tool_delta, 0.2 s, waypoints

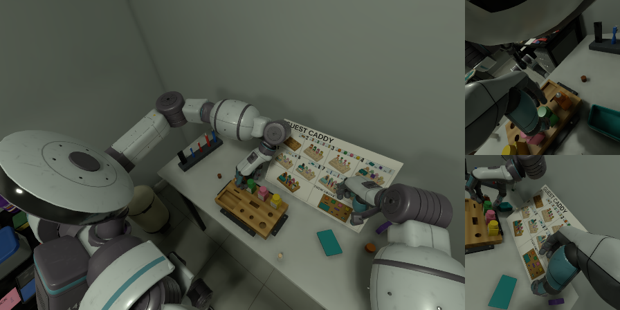R 287 649 314, 0 100 0, 0 0 100, 68, tips 22 13 153, 34 100 155, 9 103 154. L -22 727 498, 0 100 0, 87 0 49, 35, tips 21 -31 153, 33 -84 154, 9 -88 154. Camera 1634, -10 74 66, 99 13 0

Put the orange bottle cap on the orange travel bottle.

R463468553501499496484t500510500i500495500m501490500 L506493480500500491502t500502501i500498501m500501501
